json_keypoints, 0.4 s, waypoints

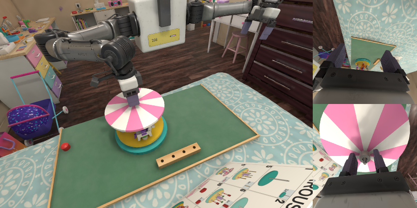R 517 -318 215, 0 0 -100, -100 0 0, 43. L 419 321 290, 1 -24 -97, 100 4 0, 94. Base. Camera 926 -345 542, -70 20 -68, 36 93 -9
{"right": {"points": [517.1, -318.3, 334.7, 548.9, -317.9, 214.7, 485.4, -317.9, 214.7]}, "left": {"points": [418.1, 350.1, 406.7, 476.0, 323.9, 290.0, 362.1, 318.9, 290.4]}, "base": [0.0, 0.0, 0.000]}

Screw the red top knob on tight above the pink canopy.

{"right": {"points": [492.5, -467.3, 348.3, 525.8, -467.8, 228.3, 459.3, -467.7, 228.3]}, "left": {"points": [418.1, 349.8, 407.0, 476.0, 323.5, 290.3, 362.1, 318.5, 290.6]}}
